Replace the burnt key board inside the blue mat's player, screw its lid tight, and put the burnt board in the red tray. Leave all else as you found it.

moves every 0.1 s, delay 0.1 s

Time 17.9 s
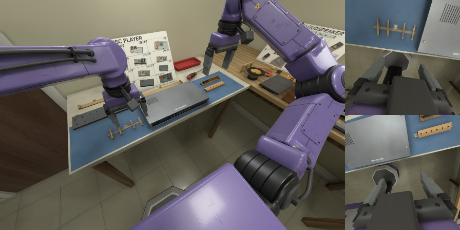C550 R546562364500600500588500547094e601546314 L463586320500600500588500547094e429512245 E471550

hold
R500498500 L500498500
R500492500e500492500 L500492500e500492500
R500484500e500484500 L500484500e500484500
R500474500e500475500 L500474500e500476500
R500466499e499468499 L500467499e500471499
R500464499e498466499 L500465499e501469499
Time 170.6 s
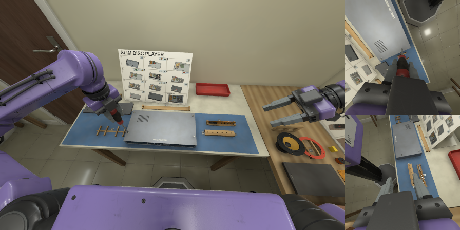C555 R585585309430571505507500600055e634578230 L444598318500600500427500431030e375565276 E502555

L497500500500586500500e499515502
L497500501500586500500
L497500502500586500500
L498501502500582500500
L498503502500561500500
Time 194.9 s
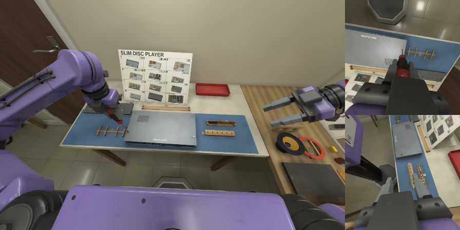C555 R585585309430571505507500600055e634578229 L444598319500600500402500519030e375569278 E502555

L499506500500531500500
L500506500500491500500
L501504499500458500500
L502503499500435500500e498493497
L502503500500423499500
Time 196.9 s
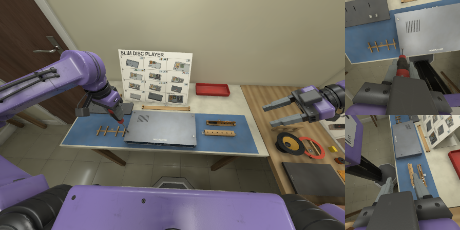C555 R585585309430571505507500600055e634578230 L444599321500600500592500462030e375559275 E502555

L498502500501416499500e499494494
L498502500501416500500
L498502500500420500500
L498502500500440499500
hold
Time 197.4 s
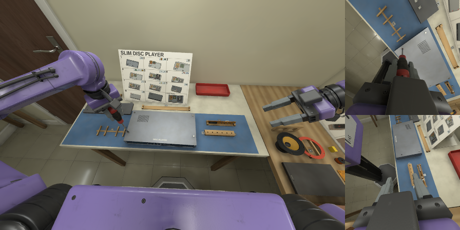C555 R585585309430571505507500600055e634578230 L443599320500600500571500570030e375556273 E502555

L499502500500483500500
hold
L500502500500497500500
hold
hold
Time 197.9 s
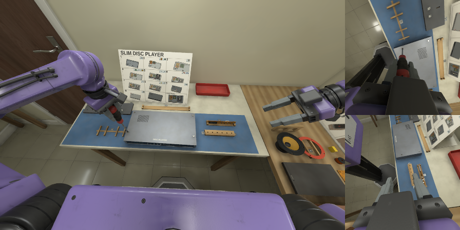C555 R585585309430571505507500600055e634578230 L443599320500600500555500584030e375555273 E502555

L499499500
L501494500
L508486500500503497500
L520478500501508494500e505494507
R498500500 L543477499502518486500e508495514
R493500501 L567481498504528479500e513497523
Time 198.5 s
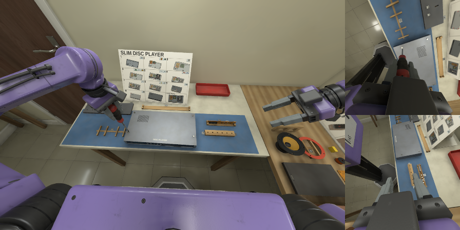C555 R585585309430571505507500600055e635578229 L444597320501600500555499583030e376554273 E502555

R477501503 L588489497506537473500e516501530
R459502505 L600495497509541469500e520507536
R438502507 L607500497513543466500e524513540
R422503509 L609502496516542465500e527518542
R412503510 L608505496519540465500e531525544
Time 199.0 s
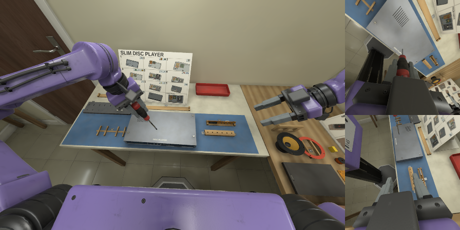C555 R575585311430571505507500600055e635576232 L475592319533594499582472550030e382554284 E502555

R407504510 L604507495521536467500e533530543
R408506510 L587507495519529472500e530530536
R412510509 L567505495515521478500e525526527
R422518507 L541502497510513485500
R433526505
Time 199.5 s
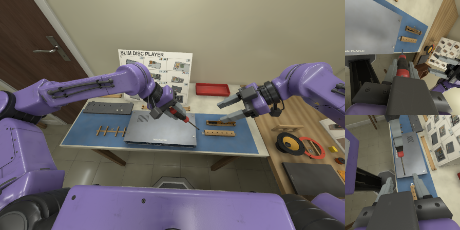C555 R545587314430572504507501600055e633564250 L509594318564577497577436505030e395563299 E502555

R447531503 L508500499
R459531502
R471525501
R481518501
hold
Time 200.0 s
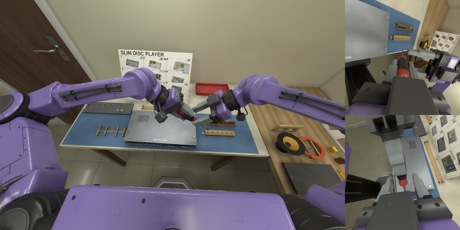C555 R522597317430571505507500600055e628557265 L517594317571570496570429495030e397565301 E502555

R495505500 L500500500
hold
hold
hold
hold
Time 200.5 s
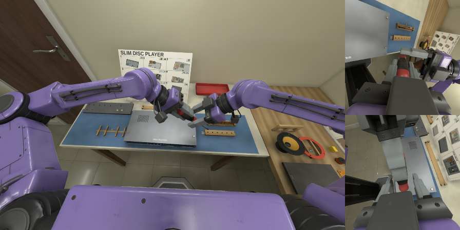C555 R519600317430571505507500600055e627557267 L517594317571570496570429495030e397565301 E502555

R500500500500500500460
R500500500500500500460
R500500500500500500460
R500500500500500500490
R500500500500500500490
R500500500500500500490
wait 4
L500500500500500500525
hold
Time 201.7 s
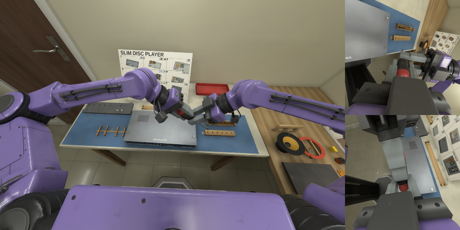C555 R519600317430571505507500600030e627557267 L517594317571570496570429495030e397565301 E502555

hold
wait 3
L497497500
L492492500
L481481501
R501500501 L468469501500501500500
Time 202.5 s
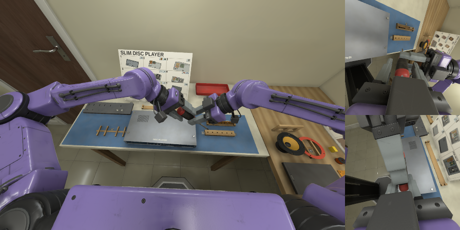C555 R519600317430571505507500600030e627557267 L517594317571570496570429495055e396565301 E502555

R506503507501499497500 L455467503503504502500e473494475
R514509517501497493500 L445475505507511506500e471498473
R525518532501495487500 L437494508514520511500e475503475
R537527548502493481500 L430518512520530516500e478508477
R547533560502491476500 L425537515525538520500e480511478
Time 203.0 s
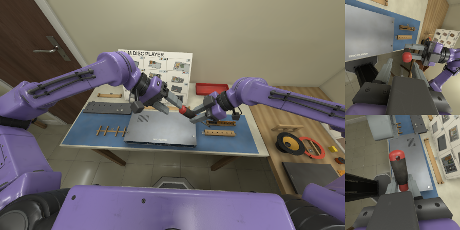C555 R522602321433574504505499600030e626557269 L501584319568574495572433485055e387563293 E502555

R552536566503489473500 L422548517528543523500e482513479
R555536568503489472500 L421552518528546524500e483513479
R556536569503489471500 L420553518525549524500e485515481
R556536569503489471500 L420554518521551525500e488513483
R556537569503489471500 L419554518517553525500e489515485
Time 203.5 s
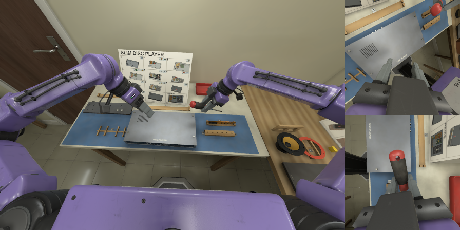C555 R541615344460592499491497600030e617554282 L472600325542590495563467429055e380568284 E502555

R550539563503490474500 L421553517514552526500
R542543551503492479500 L424551517512550525500
R529547536502494485500 L436547514510542521500
R518550520 L452541510507532516500
R509547510 L469533506504520511500
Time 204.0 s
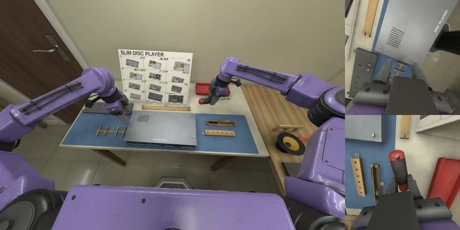C555 R559631366490599498478500598030e603557295 L444620332510599497510496401055e376573278 E502555

R503539504 L484524503
R501528501 L493515502
R500518500 L498508500501502501500
R500510500 L499503500
R500505500
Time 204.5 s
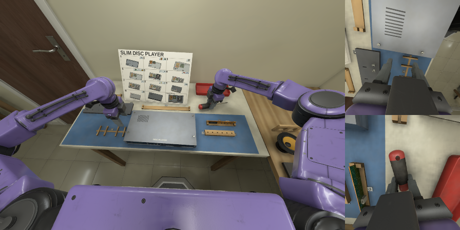C555 R561645369494600498476500597030e600562299 L436629334500600500493500400055e375575276 E502555

hold
hold
hold
hold
R500499499501500500510 L500500500500500500475
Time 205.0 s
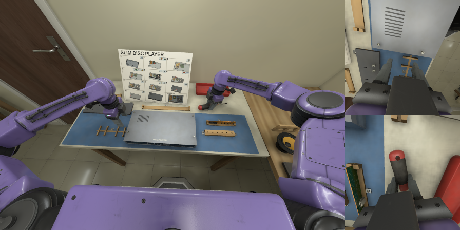C555 R561646369494600498476500597030e600563299 L436629334500600500492500400055e375575276 E502555

R500499500501500500509
hold
R500500500
hold
R500499500
R500493500
R500484500e502496499
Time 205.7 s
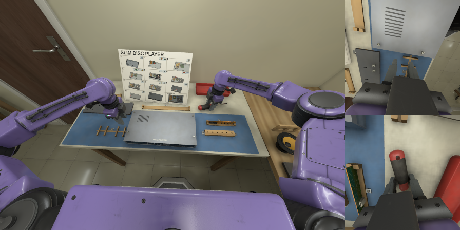C555 R561646369494600499476499597039e600563299 L436629334500600500492500400030e375575276 E502555

R499470499e504489496
R498456497e506483493
R493450488500502499500
R486453475499505499500
R478463458499509498500
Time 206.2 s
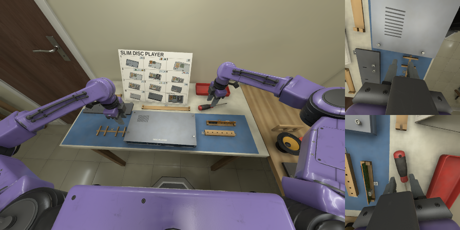C555 R560633367494600500477499597039e602558297 L436629334500600500492500400030e375575276 E502555

R469476442499512497500
R463487431500515497500e512472479
R460493425500516497500e508474482
R460496425500516497500e504476485
R463499429499515497500e498477490
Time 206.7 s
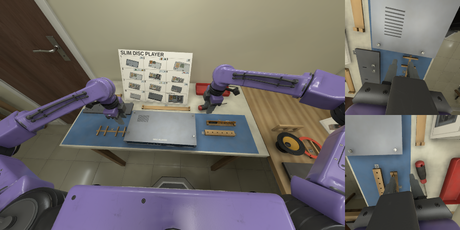C555 R548625346498600501494499600039e606547289 L436629334500600500492500400030e375575276 E502555

R469504441499512498500
R478510457499509499500
R487513474
R493513487 L500500500
R497510495499501500500
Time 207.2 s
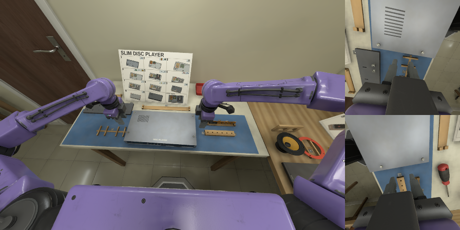C555 R538627328500600501507499600039e605541287 L436629334500600500492500400030e375576276 E502555

R499506498
hold
hold
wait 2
R500503499500500500492 L500503500
R500507499 L500507500
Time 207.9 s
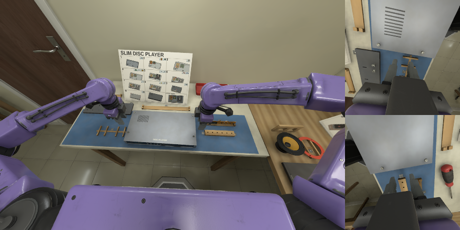C555 R537629326500600500508500600039e604541288 L436629334500600500492500400030e375575276 E502555

R500515499 L500515500e500509499
R501522500 L500522500e501511500
R501528500 L500528499e501511500
R500530500 L501530499
R497528500 L504527499
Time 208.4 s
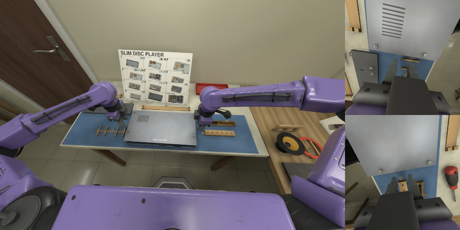C555 R538635326500600500508500600031e604543290 L436635334500600500492500400030e375578276 E502555

R494522500 L507521499
R491515500 L509514499
R491508501 L509508499
R493503500 L507503500
hold
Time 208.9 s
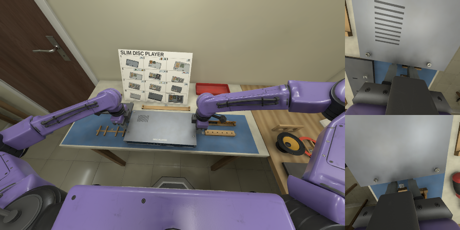C555 R536643326501600500508500600031e601546293 L438642334500600500492500400029e376580277 E502555

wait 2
R494499500 L505500499
R494497500499500501500 L505498499499500499500
R494494500 L505494499498500499500
R494490500498500501500 L505490499497500499500
R494486500496500501500 L506487499496500499500
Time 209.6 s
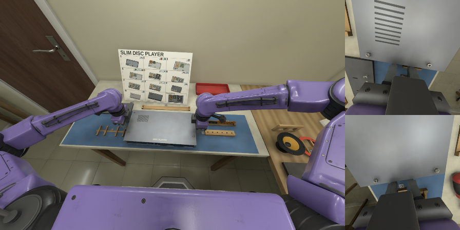C555 R536642326501600500507500600031e600546293 L438642334499600500493500400030e376580278 E502555

R494485501495500502500 L506486500495500500500
R494486502494500502500 L506487502494500499500
R494489503 L506490503495500499500
hold
R494495501498500501500 L506496501498500499500
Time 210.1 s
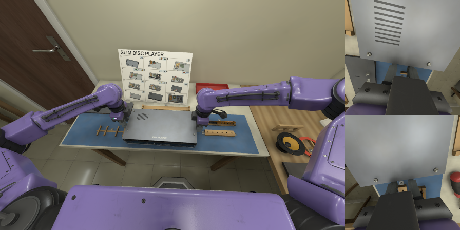C555 R536639327501600494507506600031e600545293 L438638334499600494493494400030e377578280 E502555

hold
R494497500
hold
hold
hold
